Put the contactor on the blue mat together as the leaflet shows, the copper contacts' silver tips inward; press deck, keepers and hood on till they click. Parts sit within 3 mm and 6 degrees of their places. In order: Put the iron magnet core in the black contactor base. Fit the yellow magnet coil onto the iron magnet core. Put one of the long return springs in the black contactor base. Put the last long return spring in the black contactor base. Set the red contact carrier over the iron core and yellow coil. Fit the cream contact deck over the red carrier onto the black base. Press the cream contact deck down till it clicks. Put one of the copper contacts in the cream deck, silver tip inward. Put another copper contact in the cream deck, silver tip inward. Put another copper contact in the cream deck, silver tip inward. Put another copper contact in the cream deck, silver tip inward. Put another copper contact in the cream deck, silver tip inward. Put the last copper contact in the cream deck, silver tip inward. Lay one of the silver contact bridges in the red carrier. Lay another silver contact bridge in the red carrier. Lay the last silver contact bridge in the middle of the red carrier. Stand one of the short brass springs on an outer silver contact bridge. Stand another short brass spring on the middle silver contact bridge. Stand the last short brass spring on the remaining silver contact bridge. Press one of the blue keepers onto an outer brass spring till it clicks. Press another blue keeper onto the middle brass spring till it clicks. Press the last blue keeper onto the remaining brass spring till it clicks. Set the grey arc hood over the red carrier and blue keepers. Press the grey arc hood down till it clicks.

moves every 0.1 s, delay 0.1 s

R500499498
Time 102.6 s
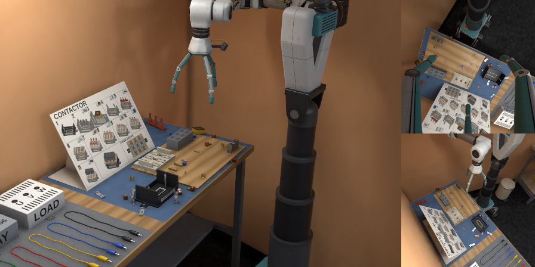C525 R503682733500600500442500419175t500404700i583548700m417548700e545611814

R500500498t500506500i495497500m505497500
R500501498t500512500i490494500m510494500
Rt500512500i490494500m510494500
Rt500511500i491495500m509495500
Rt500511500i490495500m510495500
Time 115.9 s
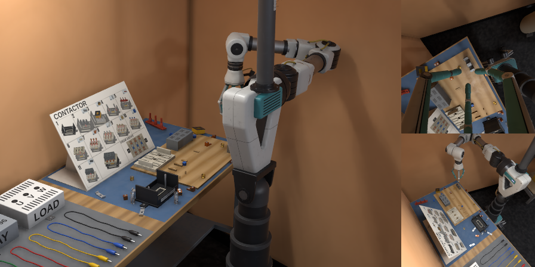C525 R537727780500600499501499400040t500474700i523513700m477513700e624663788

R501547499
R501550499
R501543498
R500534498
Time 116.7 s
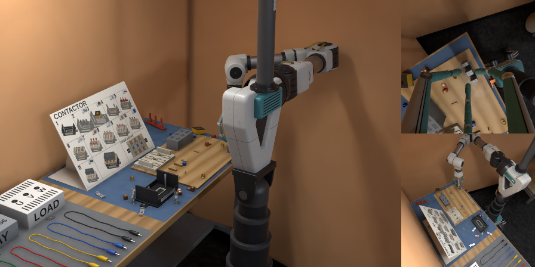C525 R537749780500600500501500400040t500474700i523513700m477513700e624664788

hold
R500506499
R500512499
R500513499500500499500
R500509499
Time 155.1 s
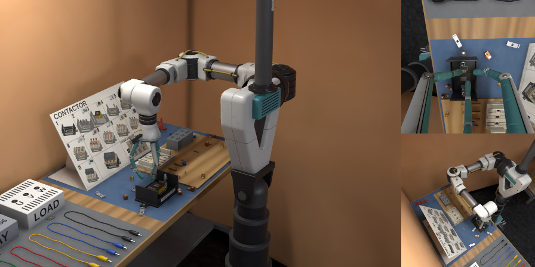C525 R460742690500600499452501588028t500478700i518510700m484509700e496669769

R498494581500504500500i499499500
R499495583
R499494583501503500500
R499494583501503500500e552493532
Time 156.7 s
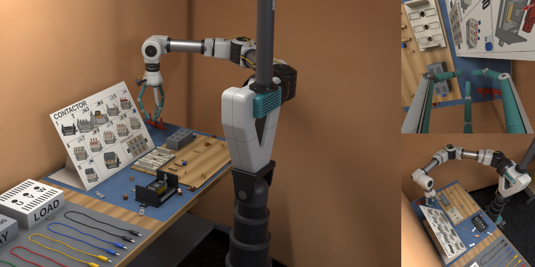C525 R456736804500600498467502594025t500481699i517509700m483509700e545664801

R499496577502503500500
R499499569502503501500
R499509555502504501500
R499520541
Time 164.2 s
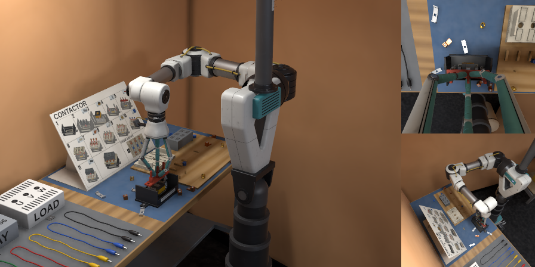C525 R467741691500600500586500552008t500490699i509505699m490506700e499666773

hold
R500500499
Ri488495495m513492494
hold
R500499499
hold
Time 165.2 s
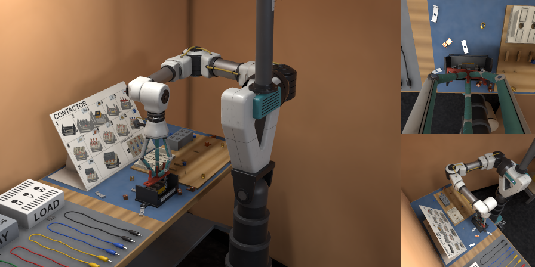C525 R467742691501600500585500553008t500490699i508505699m490505699e499667773

R500502499
Ri489493496m514494495
R500502498
R500502499
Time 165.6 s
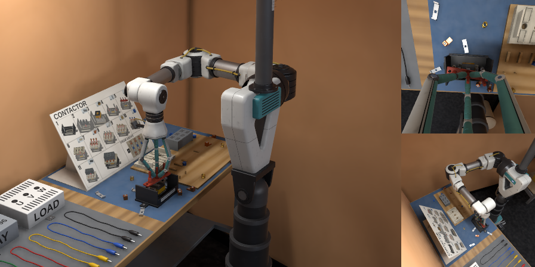C525 R467742691502600498584499555008t500490699i508506699m490505699e499668773

R500503499
R500504499
R501507499
R501507499
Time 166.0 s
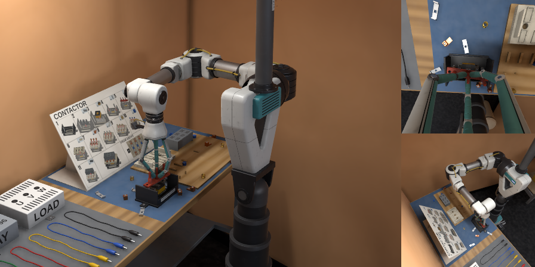C525 R466743691502600498584499555008t500490698i508506699m490505699e499668773

R501508499
hold
R500507499i490492496m514494495
hold
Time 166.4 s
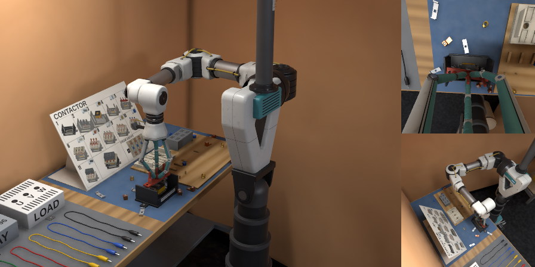C525 R467744691502600498584499555008t500490698i509505699m491505699e500669774

hold
R500500499
R500494499
R500494499
hold
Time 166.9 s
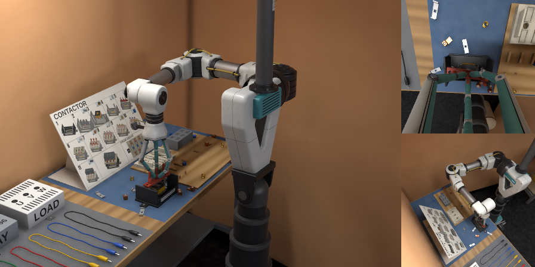C525 R466743691502600498584499555008t500490698i509505699m491505699e499668773

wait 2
R501498499i488493495
hold
R501499498501498500500
R500500498502495500500
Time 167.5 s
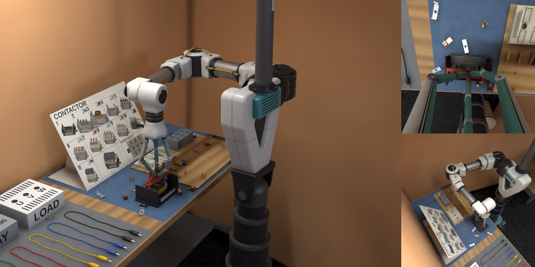C525 R467742691502600498584499555008t500490698i509505699m491506699e500668774

R500500498503494500500
R500500498
R501500498
R501501498
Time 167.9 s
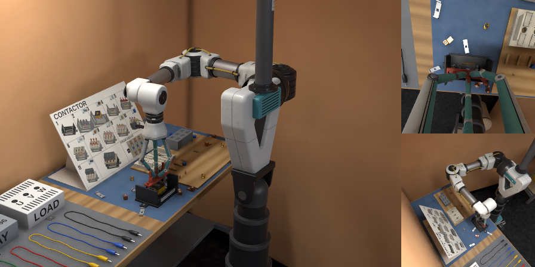C525 R467742691502600501581498559008t500490698i509505699m491506699e498667772

R501502499
R500503499
R500504499
R500505499
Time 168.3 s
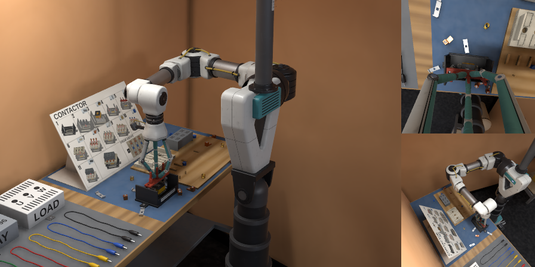C525 R467743691502600501580497560008t500490698i509505699m491506699e498668772

R500506498
R500505498
hold
hold
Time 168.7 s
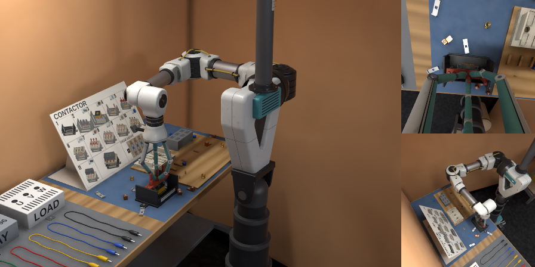C525 R467746691502600501580497559008t500490698i509505699m491506699e498669772

hold
R501499499500499500500t500505498i490495496m509494496
Rt500502500i497498499m503498499
Rt500499500i501500500m500501500
Rt500499500i501501500m499501500
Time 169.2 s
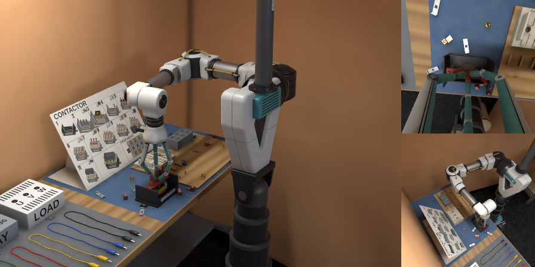C525 R467746691502600501580497560009t500489699i510505700m490505699e498669772

Rt500498500i502501500m499501500
Rt500498500i502501500m498501500
Rt500498500i502501500m498501500
Ri502502500m497501500
Rt500498500m498501500
hold
R500498499
R500488499
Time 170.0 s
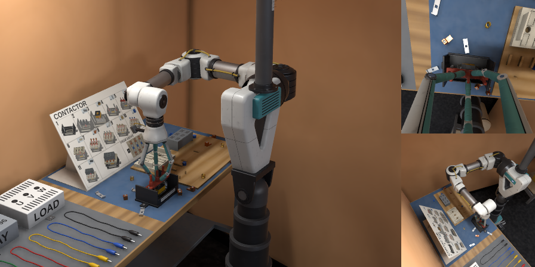C525 R467746691502600501580497560019t500484699i514508700m486508699e498669772

R500476499
R500467500500499500500
R500466502500498500500t500497501i503502500m497502500
R499471508500496500500t500491501i508504500m492504500
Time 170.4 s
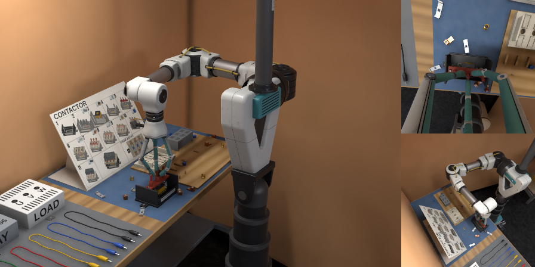C525 R467740691502600501580498560019t500484699i514508700m486508700e498666772

R498478516500495500500t500486500i512507500m488507500
R496486527500494500500t500484500i514508500m486508500
R495493536500494500500t500484500i515509500m485509500
R495499545500493500500t500483500i515509500m485509500
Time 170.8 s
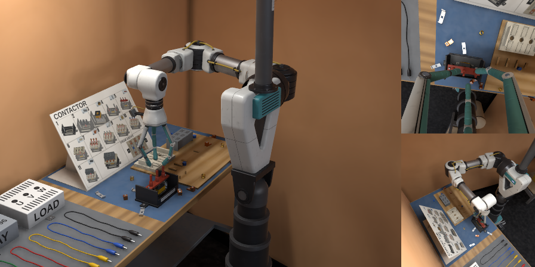C525 R466731698502600501576498565053t500467700i528516700m472516700e504661778

R494501550500493500500t500483500i515509500m485509500
R494502552500494500500t500483500i515509500m485509500
R493503552500494501500t500484500i515508500m485508500
R493503552500494501500t500484500i515508500m485508500
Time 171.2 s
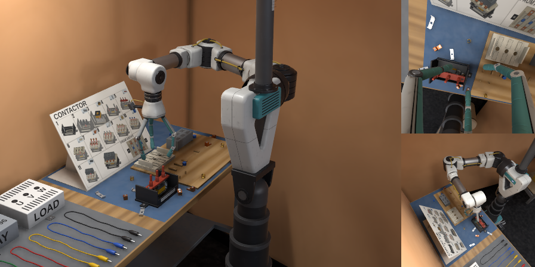C525 R463732715502600500571498571099t500444700i548528700m452528700e515662787

R493503552500493501500t500488500i511506500m489506500
R493503551501493500500
R494504548501493500500
R495507542501494500500
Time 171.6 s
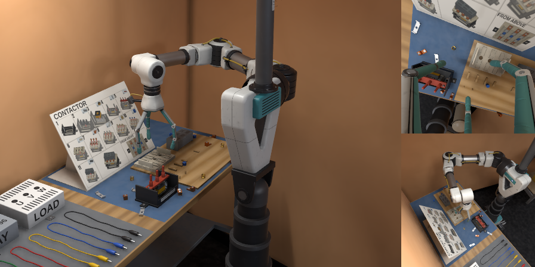C525 R461733731501600500565499576127t500430700i561535700m439535700e523663792

R496511535500494501500
R497517526500494501500
R497523520500494501500
R498527512501493500500
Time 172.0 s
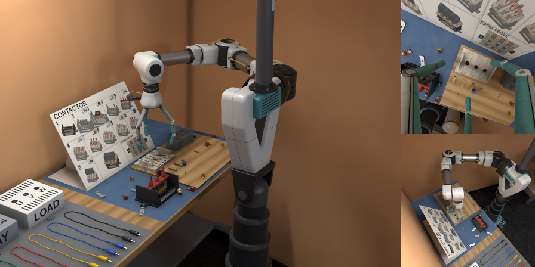C525 R459737744501600500560500580128t500429700i561535700m439535700e530665796

R499529506501493500500
R500526502500493501500
R500521500500494501500
R500513499
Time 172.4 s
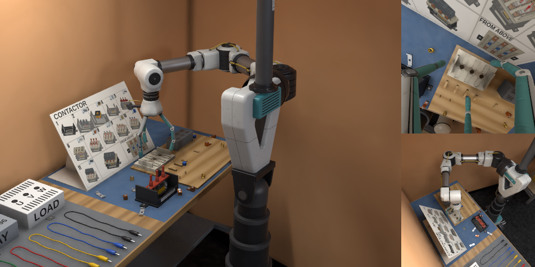C525 R459746747501600500553499585128t500429700i561535700m439535700e532670796

hold
hold
hold
hold
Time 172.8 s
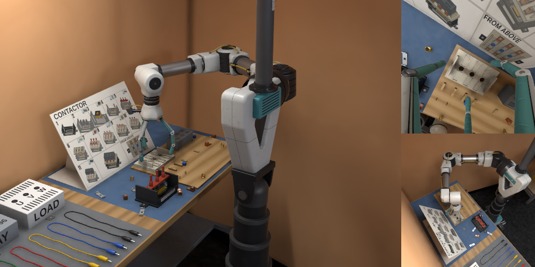C525 R458750748500600500550500587128t500429700i561535700m439535700e532671796

R501505499
R502512498e501503500
R502519498
R501520499
R501517499500499500500
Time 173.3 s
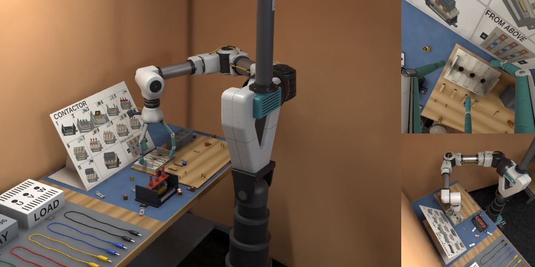C525 R459753747500600500550500587128t500429700i561535700m439535700e532672796

R500512499
R500507498
R500504498
hold
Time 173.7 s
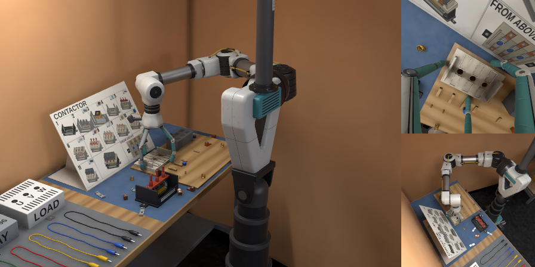C525 R459758748500600500549500587128t500429700i561535700m439535700e532675796

hold
hold
Rt500504500i497499500m503498500
hold
Rt500504500m504498500
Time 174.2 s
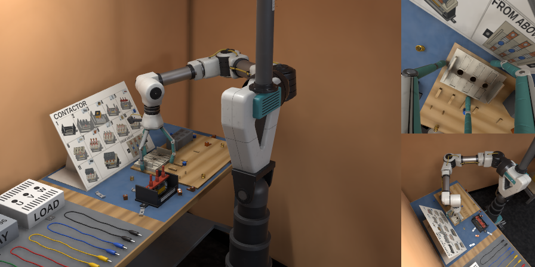C525 R459759747500600500549500587125t500432700i560535700m440534700e532675796

Rt500504500i497498500m504498500
Rt500504500m504498500
Rt500504500i497498500m504498500
Rt500504500i497498500m504498500
Rt500499500m504498500
Rt500499500i497498500m499500500
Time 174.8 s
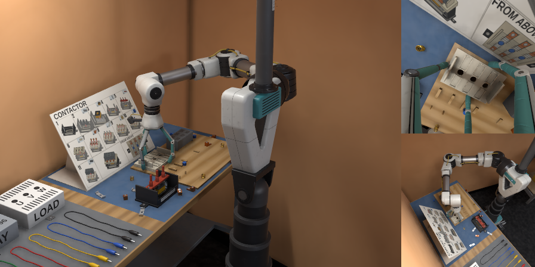C525 R459759747500600500549500587113t500437700i555531700m446531700e532675796

Rt500504500i496498500m504498500
Rt500511500i488493500m513493500
Rt500517499i481489499m521488499
Rt500516499i479488499m521488499
hold
Rt500513500i479489499m521488499
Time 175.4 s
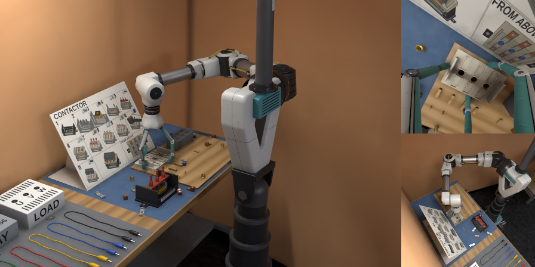C525 R459759747500600500549500587108t500441699i554531700m448530700e532675796

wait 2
R500487499
R500473499
R500455499
R501443497i478489499m522489499
R501442492
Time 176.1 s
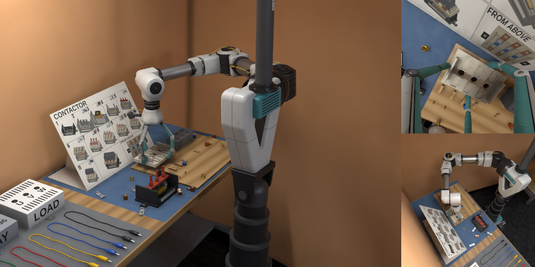C525 R459752748500600500549500587107t500441699i554531700m448530700e532672797

R501447485
R503461472
R504473459
R505485444
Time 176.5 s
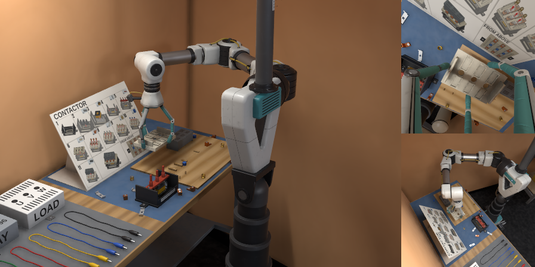C525 R459733742500600500549500587107t500441699i554531700m448530700e529663795

R505492432i478490499m522490499e464494481
R506497425
R507499422
R508499421
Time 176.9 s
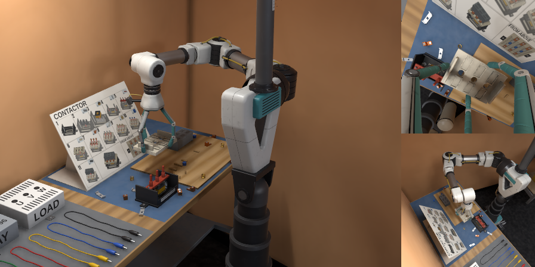C525 R461731723500600500549500587107t500442699i554531700m448530700e519661790

R507499424
R507502432
R506505442
R505512460
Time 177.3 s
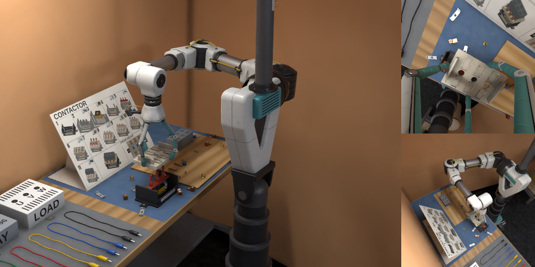C525 R464732695500600501549499587107t500442699i554531700m448530700e500662774

R503516475
R502513489i477491499m523491499
R501506495
hold
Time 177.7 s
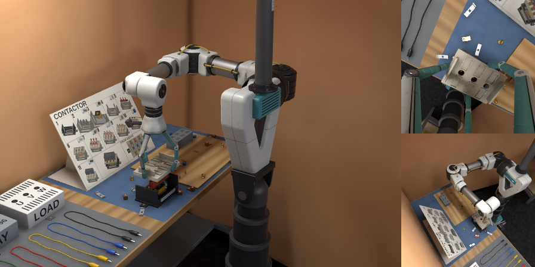C525 R465736687500600500550500587107t500442699i554531700m448531700e496664770

hold
hold
R499500499
R499501498
R499505498
